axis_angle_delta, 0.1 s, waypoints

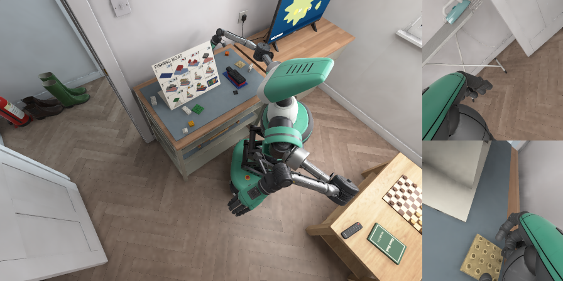R 581 -552 38, 1 1 -100, 82 57 1, 34, tips 15 13 110, 15 80 111, 6 43 74, -10 40 66, -22 39 59. L 245 500 265, 0 1 -100, -77 -64 0, 96, tips 15 12 123, 21 -106 124, 4 -106 125, -13 -107 122, -28 -104 102. Base. Camera 379 674 1054, 4 -46 -88, -98 -17 4

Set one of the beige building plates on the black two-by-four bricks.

right position: 0.0 -0.1 -1.4; rotation: -0.68 0.61 0.40 1.3; gripper: 3.3; thumb: 0.0 0.0 0.0; index: 0.0 0.0 0.1; middle: 0.0 0.0 0.0; ring: 0.0 0.0 0.0; little: 0.0 0.0 0.0
left position: -0.1 0.0 0.0; rotation: 0.81 -0.50 0.31 0.1
base: 0.0 0.0 0.0
